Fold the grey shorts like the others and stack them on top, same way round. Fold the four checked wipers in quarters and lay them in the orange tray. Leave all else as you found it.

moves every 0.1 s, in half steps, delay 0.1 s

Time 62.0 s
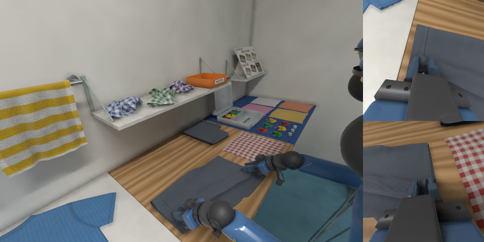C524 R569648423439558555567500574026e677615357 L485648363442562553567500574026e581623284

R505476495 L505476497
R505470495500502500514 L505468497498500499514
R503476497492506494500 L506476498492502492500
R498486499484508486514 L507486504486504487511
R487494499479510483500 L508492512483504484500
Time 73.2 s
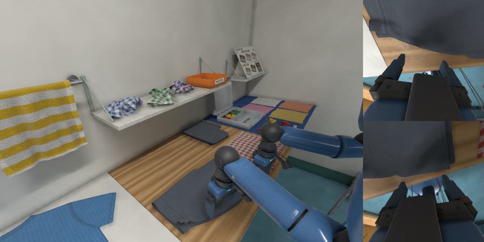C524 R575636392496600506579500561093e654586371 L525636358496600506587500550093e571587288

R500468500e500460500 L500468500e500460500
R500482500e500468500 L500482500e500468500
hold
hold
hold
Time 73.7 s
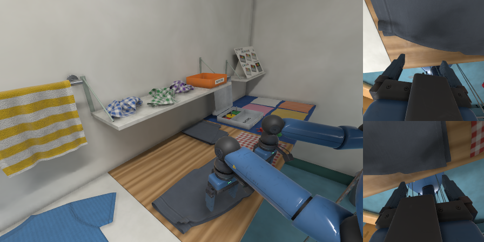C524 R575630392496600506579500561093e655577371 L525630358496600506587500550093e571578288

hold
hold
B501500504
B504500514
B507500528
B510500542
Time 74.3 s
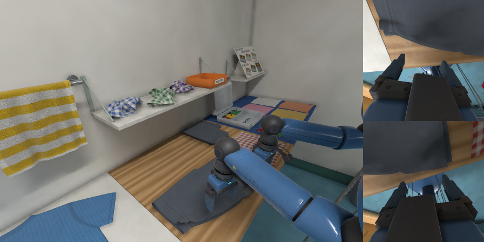C524 R573629392496600506578500563093e653577372 L524629356496600506586500551093e571578288

B513500553
B516501561
B517501567
B517501571
B517501572
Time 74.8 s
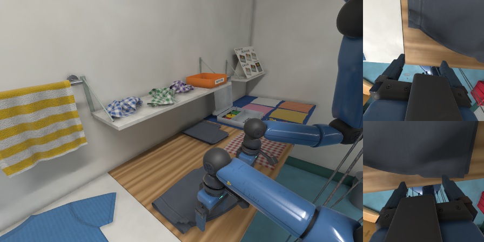C524 R553630385495600504563500578093e636577383 L512629341495600505573500568093e573578283

B517501569
B516500564
B514500556
B511500545
B508500533
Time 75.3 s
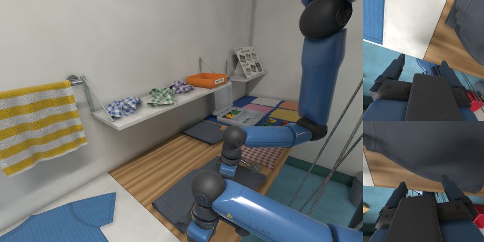C524 R530630371494600503539500592093e609577391 L503630317494600503552500585093e578578278

B504500520
hold
L502498499
hold
hold
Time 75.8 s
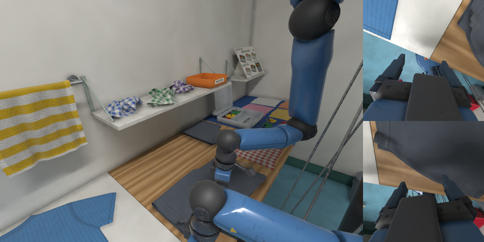C524 R527630367494600503535500594093e606577392 L502630312494600503548500588093e579578278

hold
R492500500 L496500501
R485500500500502500497 L497500503502502501497
R473500499502504499500 L496500507503502503500
R459500501502506499500 L492500510505504505500
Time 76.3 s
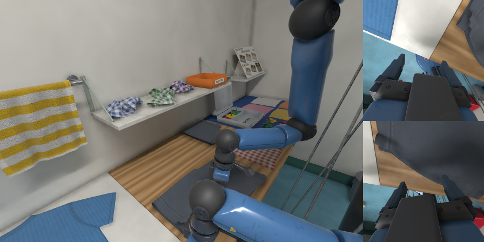C524 R525630368494600503536500593093e604577391 L502630312493600504548500588093e578578278

R442502501501508498500 L488502518506506507500
R430504502501510498500 L486504525508506506500
R422506504502512499489 L484506531508506506490
R419508507502512499484 L483508538508508508484
R420510509502512499500 L484508542511508510500
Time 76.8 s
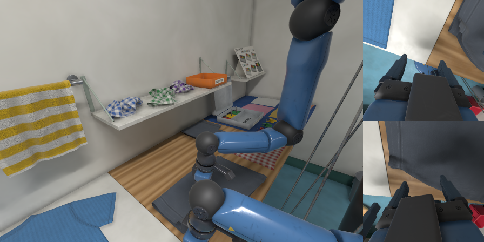C524 R508631368496600505543497590079e588578386 L499630318488599510552498585080e577578278

R422512509504512499494 L483508546511508510494
R422512511503512497500 L482510548511508510500
R423514513501514498495 L483514552511508510495
R423518515499516498500 L483518559513508511500
R425524514499516496496 L482522565516508512496
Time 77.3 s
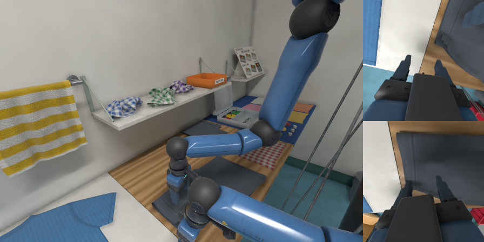C524 R486635371499600508554494584063e565574382 L494634331481596521559495580063e574578279

R431528514500514494500 L485526566514508513500
R440528514501514496500 L487526566513508511500
R452524513499512496500 L488522557513506509500
R464520512499508498497 L494520545508504508497
R477512508500506500500 L496512530505502505500
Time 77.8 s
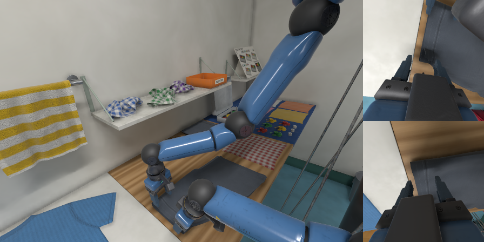C524 R468642375505600507565491576059e542563380 L489641349473590534566492575059e570578282

R488506503 L498506517505502503500
R496502501 L500502508
R500500500500500500500
hold
hold
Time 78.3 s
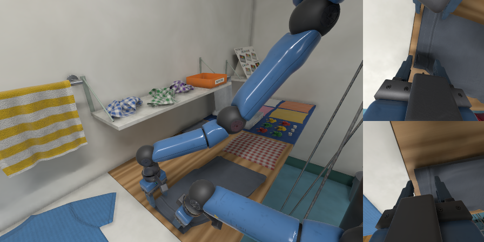C524 R464644376506600507567491574056e536560380 L488643354471588537567491574056e568578284

R499498502 L498500501500500500497
R495498505 L497500503500500500493
R490496509 L491500506
R487496512501500502500 L488500509500500500484
R483496515503500503500 L482500511
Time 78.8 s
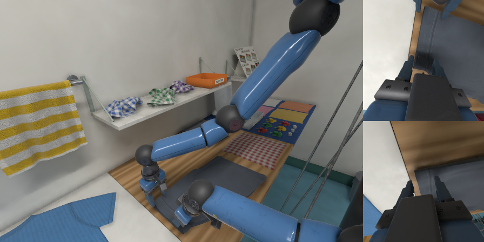C524 R463644377506600507567491574056e535558381 L487643354471588538567491574049e567578284

R480494518 L481500513500500500483
R477494521503500503500 L478498516
R477496523505498505500 L478502518500500500489
R483500515505498505500 L483512513
R493506506503500503500 L491522506
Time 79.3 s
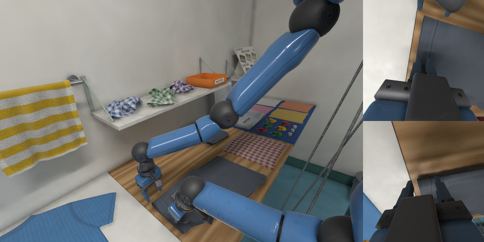C524 R457642382502599510567491574056e530555382 L482643359471588538567491574014e561578289

R499510502 L497526503
R500510500 L500528500
R505506497 L509522494
R510504491 L517516485
R511504489 L523510479
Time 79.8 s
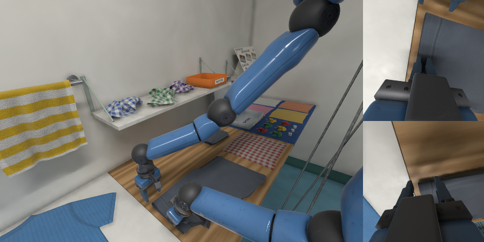C524 R457645383501599511567491574056e529553382 L481650359471588538567491574014e559577290

R511500489 L525504477
R512498491 L525500477
R512500491497500497500 L523500479
R508500492 L525502479
R507500494497500497500 L523500479500500500503
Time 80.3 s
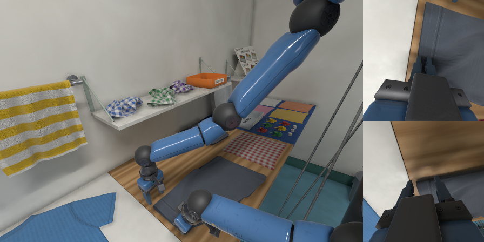C524 R460645380502599510567491574056e532557381 L488651353471588538567491574014e566578285

R510500491495500495500 L523498479
R511498489494502493500 L521496480500500500510
R510500491 L513484488
R507500494 L506472498500500500514
R507500494 L501470504
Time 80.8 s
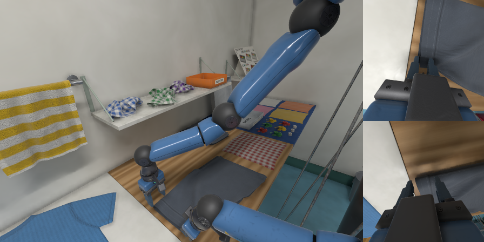C524 R462645378506600507567491574056e532557381 L493650348471588538567491574024e573578280

R507500494 L498474507498500501511
R505500497 L489482513
L482488519500500500506
L482494519
R502500499 L485498514
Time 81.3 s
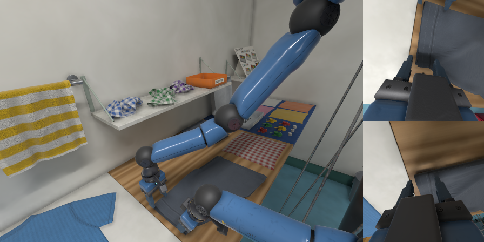C524 R464645376506600507567491574056e534558381 L491644351470588537567492574055e571578281

L492500508
L495498505
hold
hold
L500500500
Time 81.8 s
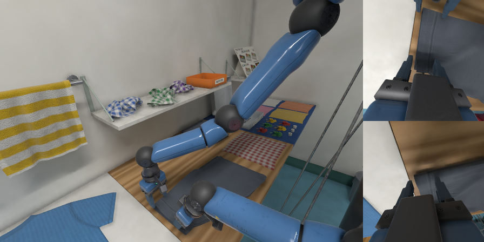C524 R464645376506600507567491574056e534558381 L489643353470588537567491574055e568578283

hold
L500500500
R500502500 L500502500
R500504500 L500506500
R499508498 L500510500
R499514498 L500516500
R500520500 L500520500
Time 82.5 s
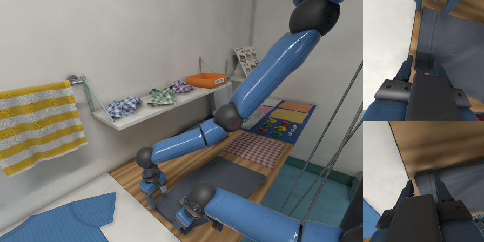C524 R464646376506600507567491574056e534558380 L489645353470588537567491574055e568578283

R500524500 L500522500
R499520498 L500522500
R501516498 L498518501
R500510500 L500512500
R500506500 L499506498
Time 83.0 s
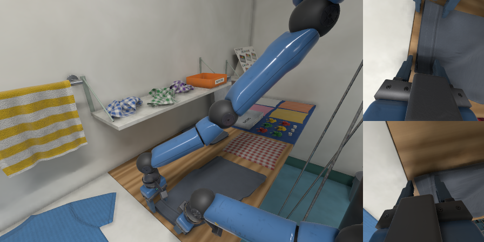C524 R464652376506600507567491574056e529553380 L488651353470588537567491574055e567578284

R500502500 L500502500
hold
hold
hold
R502502499
R502504499 L500502500
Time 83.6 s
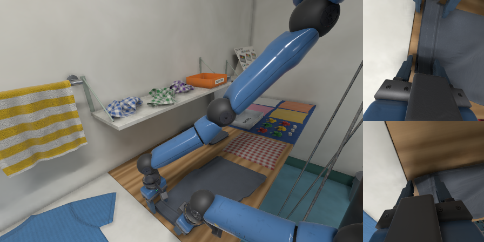C524 R464653376506600507567491574056e527552380 L488652353470588537567491574055e567578285

R501506498 L500504500
R501508498
R502510499
R504510499 L500502500
L498504501
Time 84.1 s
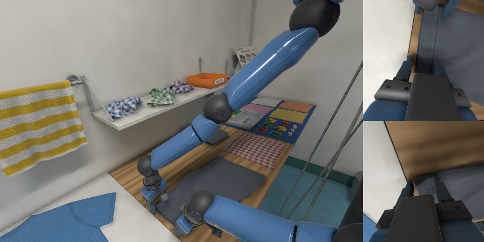C524 R464654376506600507567491574056e523548379 L489652353470588537567491574055e566578285

hold
L498502501
L498502501
hold
hold
Re487486499
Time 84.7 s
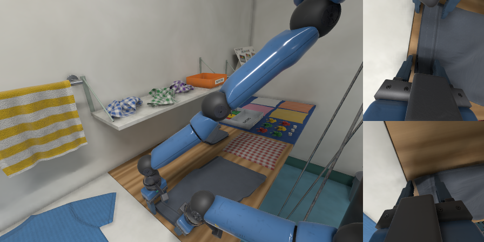C524 R464654376506600507567491574056e522546379 L489653354470588537567491574055e566578285

hold
hold
hold
R504510499
hold
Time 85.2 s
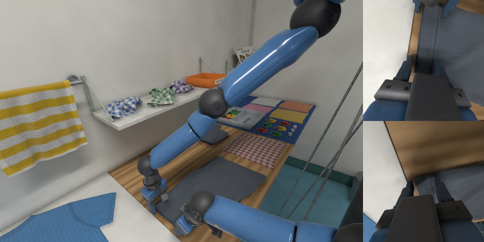C524 R464654376506600507567491574056e520544379 L489652354470588537567491574055e566578285

hold
hold
Re500502500
Re493494498
Re491494498
Re496498499
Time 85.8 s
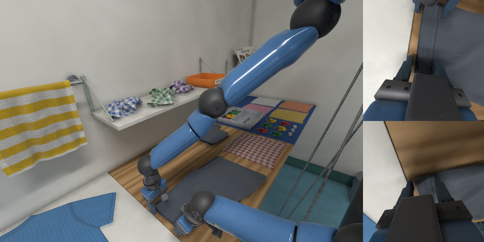C524 R464654376506600507567491574056e519543378 L489652354470588537567491574055e566579285

Re498500499
Re500502500
Re500504500
hold
Re502506499
